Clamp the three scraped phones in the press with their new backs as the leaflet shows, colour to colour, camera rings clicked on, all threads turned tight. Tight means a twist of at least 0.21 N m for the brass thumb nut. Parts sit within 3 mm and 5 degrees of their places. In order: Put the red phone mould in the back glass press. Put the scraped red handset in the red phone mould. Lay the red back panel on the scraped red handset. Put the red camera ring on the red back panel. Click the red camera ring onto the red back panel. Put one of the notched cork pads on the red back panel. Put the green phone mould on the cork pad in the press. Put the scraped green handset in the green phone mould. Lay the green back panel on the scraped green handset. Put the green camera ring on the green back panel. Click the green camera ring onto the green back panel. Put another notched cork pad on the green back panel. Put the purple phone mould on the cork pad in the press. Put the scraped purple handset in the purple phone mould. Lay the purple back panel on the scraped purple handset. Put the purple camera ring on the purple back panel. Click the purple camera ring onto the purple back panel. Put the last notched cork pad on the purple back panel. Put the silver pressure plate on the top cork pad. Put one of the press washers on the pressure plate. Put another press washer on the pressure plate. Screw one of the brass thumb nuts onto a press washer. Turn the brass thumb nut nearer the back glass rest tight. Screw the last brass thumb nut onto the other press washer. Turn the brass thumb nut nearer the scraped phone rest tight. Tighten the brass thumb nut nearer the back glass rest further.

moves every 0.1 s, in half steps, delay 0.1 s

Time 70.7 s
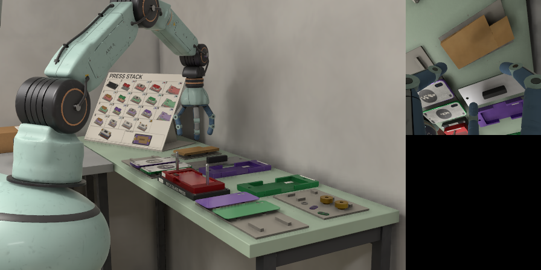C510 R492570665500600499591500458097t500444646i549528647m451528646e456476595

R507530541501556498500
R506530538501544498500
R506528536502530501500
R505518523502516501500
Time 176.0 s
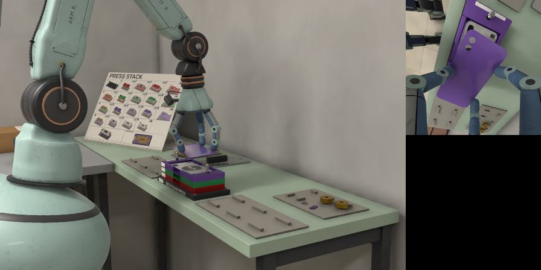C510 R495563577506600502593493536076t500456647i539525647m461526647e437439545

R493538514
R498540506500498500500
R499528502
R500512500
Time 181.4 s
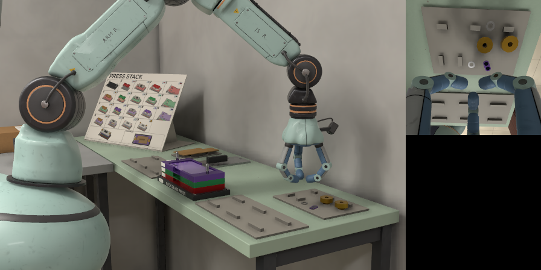C510 R556579534499600501495501400021t500482632i516509632m485509632e486465538

R517522489499510497500
R506508496
R501502498
hold
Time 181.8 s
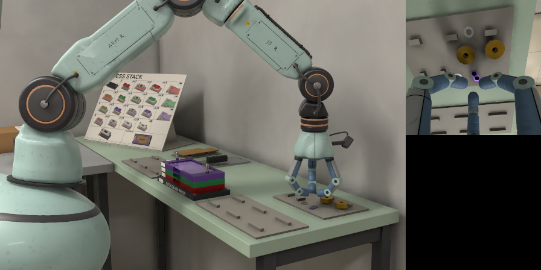C510 R560584531499600501485501401021t500481633i516509632m484509632e490470537

hold
hold
R500512500500502500500
R500524500
R500528500498502499500
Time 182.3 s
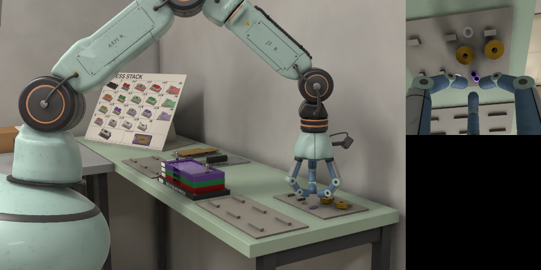C510 R560585530500600501484501401021t500481633i516509632m484509632e491470537

R500526500
R500522500
R500516500
hold
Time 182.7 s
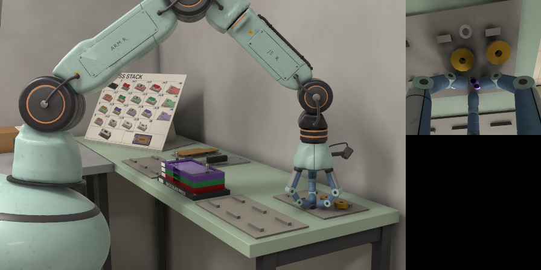C510 R560591530500600500483500401021t500481633i516509632m484509632e493473537

hold
hold
Rt500505500i496498500m504498500
hold
Rt500505500i496498500
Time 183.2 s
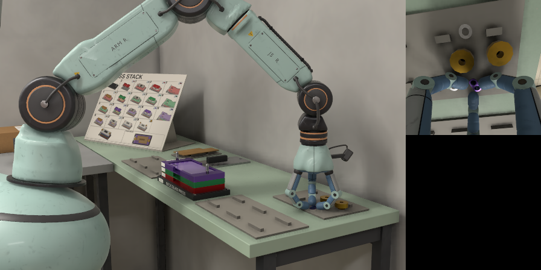C510 R560592530500600500483500401019t500483632i515509632m485509632e493473537

Rt500501499i498499499m502499499
Rt500503497i495497496m505497496
Rt500505496i491495494m508495494
R500498500t500506496i491495494m509495494
R500488500
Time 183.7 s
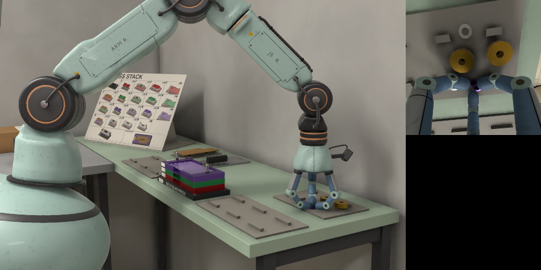C510 R560591530500600500483500401015t500485632i514508632m487507632e493473537

R502478501
R500472500
R500478500t500504497i494497496m506497496
R500490500
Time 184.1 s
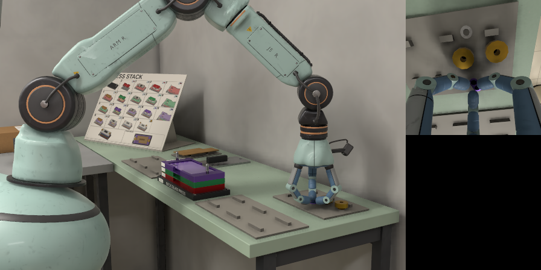C510 R560588530500600500483500401015t500485632i514508633m487507632e492471537

hold
hold
R480486514499496502500
R460470528499492502500
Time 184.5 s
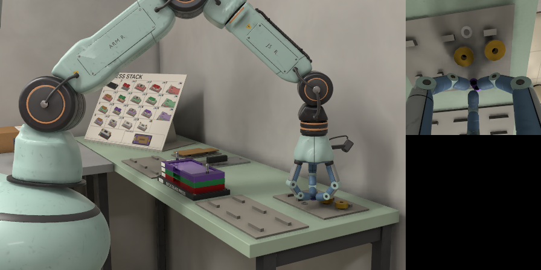C510 R560586530500600500483500401015t500485632i514508633m487507632e491471537

R443456541499482502500
R432450548499474502500
R426448552499468504500
R426452552499466504500t500505497i492496495m507496495
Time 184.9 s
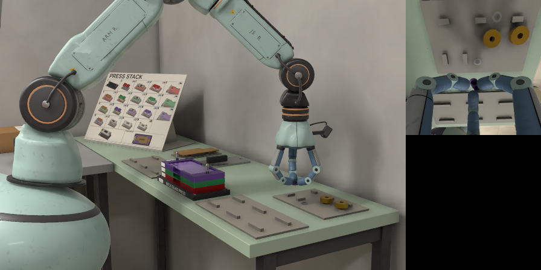C510 R551579537499600499493499400015t500485632i514508633m487507632e481461541

R423462555500464506500t500506497i491495494m508496495
R418470558500460506500t500506496m509496494
R417482560500460506500
R415490561500458506500
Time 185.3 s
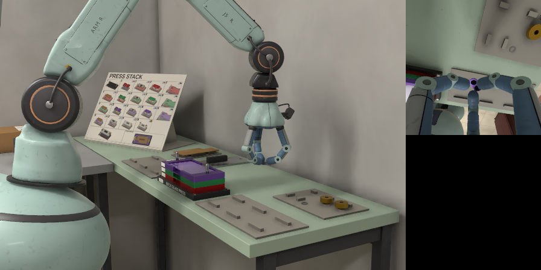C510 R532569550497600498523498403015t500485632i514508633m487507632e467451546

R417498560500458506500
R415500559502458507500
R415500559502460507500
R417500560502462505500
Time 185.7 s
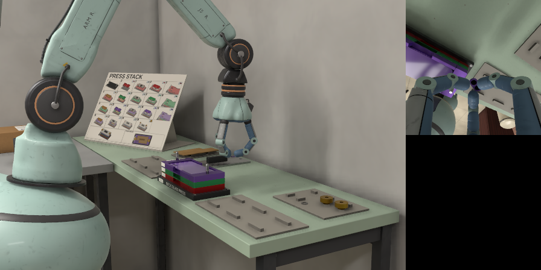C510 R515568562495600496549499413015t500485632i514508633m487507632e455446549

R416500561502462505500
R415500561502464507500
R417500560502468507500
R422502557502472505500
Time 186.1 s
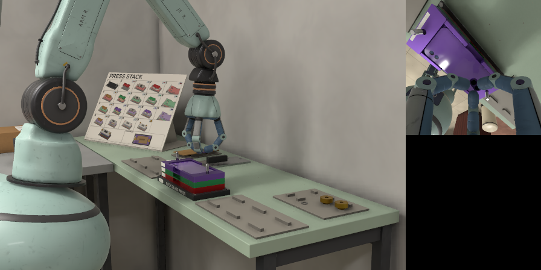C510 R495568577492600495575502433015t500485632i514508633m487507632e446443551

R438506544502478505500
R454512533503484503500
R473522522501492503500
R487528512501496503500
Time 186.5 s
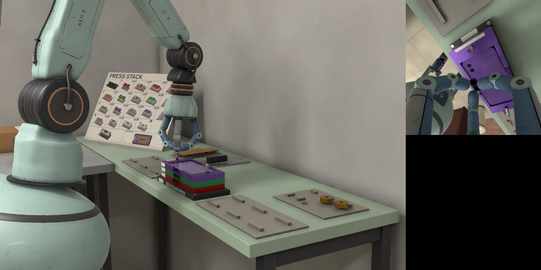C510 R481569586491599494585505448015t500485632i514508633m487507632e442442552

R496522505
R497510501
hold
hold
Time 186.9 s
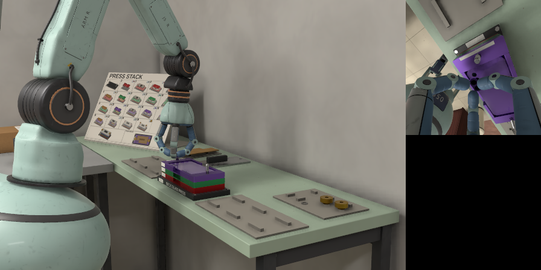C510 R479573588490599494586506449015t500485632i514508633m487507632e444444555

hold
R500512500
R501524498
R501526498
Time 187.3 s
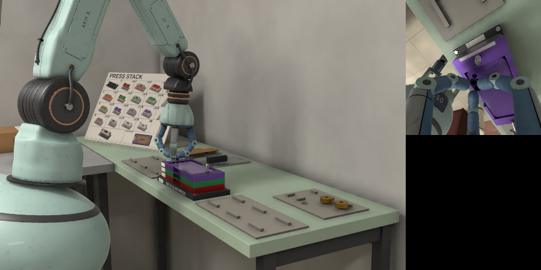C510 R478575588490599494586506449015t500485632i514508633m487507632e445444555

R500518500500502500500
R498510499
hold
hold
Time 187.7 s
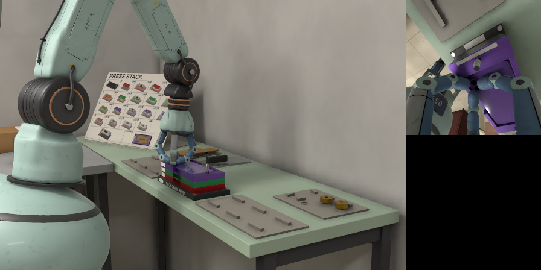C510 R478579588489599494585506448015t500485632i514508632m487507632e447446558

R500500500
Rt500504498i493496495m507497496
Rt500501499i497499498m502499498
Rt500499500i501501500m499501500
Rt500497500i502501500m498501500
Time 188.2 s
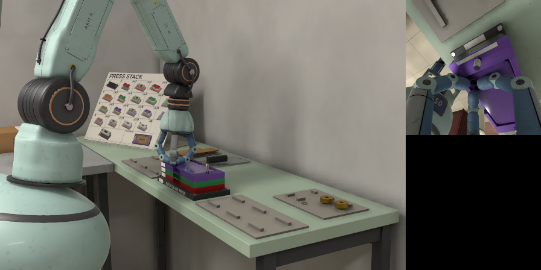C510 R478578588489599494585506448015t500485632i514508632m487507632e447445558

hold
hold
R500498500501500498500m499501500
R504490501506500489500
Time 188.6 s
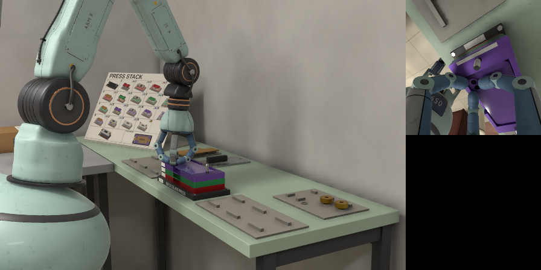C510 R478578588490599494585506448019t500482632i516509633m485508632e447445558

R505484504511500481500
R501486503508500484500
hold
hold
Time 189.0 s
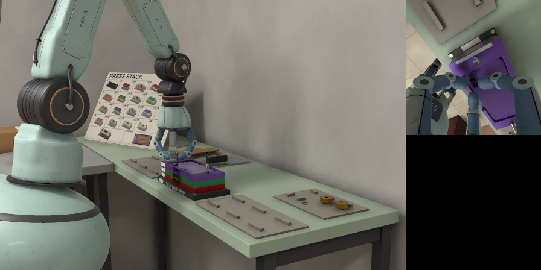C510 R479576588500600500586500449020t500482632i516509633m485509632e442443554

hold
Rt500505500i496498500m504498500
hold
Rt500505500i495498500m504498500
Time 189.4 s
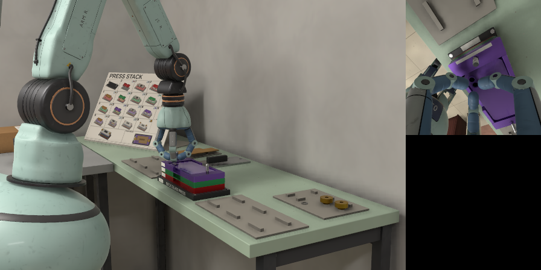C510 R479576588500600500586500449018t500483632i515508633m485509632e442443554

Rt500504500i495498500m504497500
Rt500504500i496497500m504497500
Rt500504500i496497500m504497500
Rt500504500i496497500m504498500
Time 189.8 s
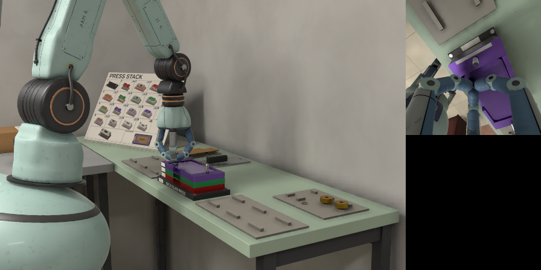C510 R479576588500600499586500449005t500490632i509505633m491505633e442443554

Rt500505500i495498500m504498500
R502502501t500501500i498499499m501500499
R503506499t500503498i496498497m504498497
R503512499i495497497
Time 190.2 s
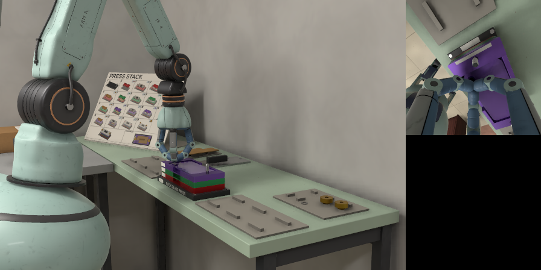C510 R479576588500600499586500449000t500492633i507504634m493504633e442443554

R500514500i496497497m504497498
R500512500i496497497
R500508500
Rt500507496i491495494m509495494
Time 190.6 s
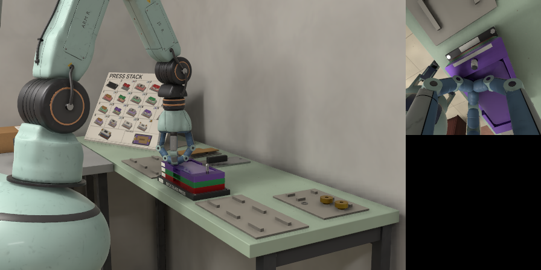C510 R480578588500600500586500449000t500493633i506504633m493504633e444444555

Rt500515489i481489482m520489483
Rt500522480i473484468m527484469
Rt500522480i473484467m527484468
R500512500
R500520500
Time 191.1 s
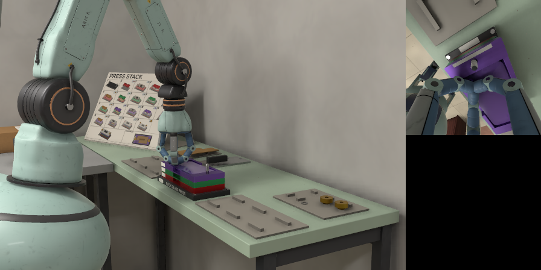C510 R480579588500600500586500449000t500495632i505503632m494503632e444444555

R498526499t500521481
R499532497
R499532497i473484469m527485470
hold
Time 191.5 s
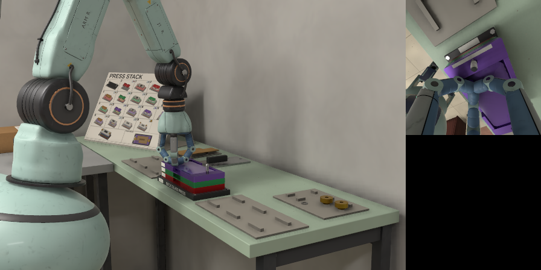C510 R480579588500600500586500449000t500495631i505503631m494503631e445444556

hold
R498512499
R498492499
R498472499
R498452499i473484468m527485469
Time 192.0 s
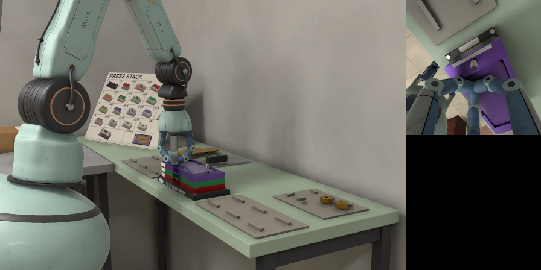C510 R480578588500600499586500449000t500495632i505503632m494503632e444444555

R498450499t500521480
R500458500
R502476501
hold
